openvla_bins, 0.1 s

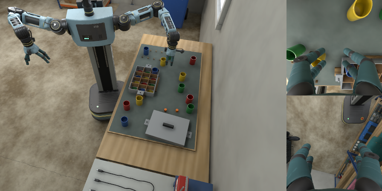R -712 -236 1309, -1 60 80, 99 -10 8, 112, tips 19 -66 131, 19 66 131, -19 66 131, -19 -66 131. L 202 -261 1480, -2 61 79, -22 77 -60, 43, tips 19 30 131, 19 -30 131, -19 -29 131, -19 30 131. Base. Camera 1135, 1 -61 -80

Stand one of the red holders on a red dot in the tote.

128 128 128 128 128 128 255 128 128 128 128 128 128 128 128 128 128 128 128 146 122 133 128 128 128 100 128 128 128 128 128 128 128 128 128 128 128 128 128 128 128
